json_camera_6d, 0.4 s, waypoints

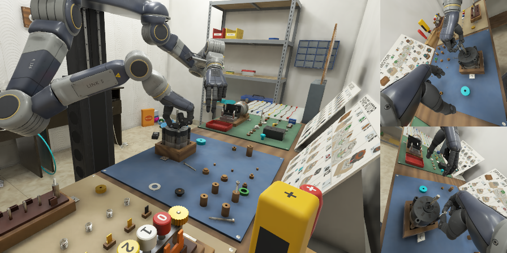R -32 7 691, 0 90 43, 93 -16 34, 0, tips 17 37 106, 19 53 107, 7 44 68, -10 41 61, -22 40 55. L 72 -79 819, -7 95 32, -4 -32 95, 86, tips 15 4 124, 24 -97 125, 7 -97 125, -10 -40 66, -21 -39 59. Base. Camera 332, 6 -95 -32
{"right": {"position": [-0.032, 0.007, 0.691], "rotation": [-0.376, -0.397, 0.837, 0.927, -0.161, 0.339], "gripper": 0.000, "thumb": [0.017, 0.037, 0.106], "index": [0.019, 0.053, 0.107], "middle": [0.007, 0.044, 0.068], "ring": [-0.010, 0.041, 0.061], "little": [-0.022, 0.040, 0.055]}, "left": {"position": [0.072, -0.079, 0.819], "rotation": [-0.997, -0.052, -0.055, -0.036, -0.320, 0.947], "gripper": 0.086, "thumb": [0.015, 0.004, 0.124], "index": [0.024, -0.097, 0.125], "middle": [0.007, -0.097, 0.125], "ring": [-0.010, -0.040, 0.066], "little": [-0.021, -0.039, 0.059]}, "base": [0.000, 0.000, 0.000]}

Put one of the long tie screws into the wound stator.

{"right": {"position": [-0.033, 0.015, 0.693], "rotation": [-0.375, -0.397, 0.838, 0.927, -0.161, 0.339], "gripper": 0.000, "thumb": [0.018, 0.038, 0.106], "index": [0.020, 0.052, 0.107], "middle": [0.007, 0.044, 0.069], "ring": [-0.010, 0.040, 0.061], "little": [-0.021, 0.040, 0.055]}, "left": {"position": [0.072, -0.079, 0.819], "rotation": [-0.997, -0.052, -0.055, -0.036, -0.320, 0.947], "gripper": 0.086, "thumb": [0.015, 0.005, 0.124], "index": [0.024, -0.097, 0.125], "middle": [0.007, -0.097, 0.125], "ring": [-0.010, -0.040, 0.066], "little": [-0.021, -0.039, 0.059]}, "base": [0.000, 0.000, 0.000]}
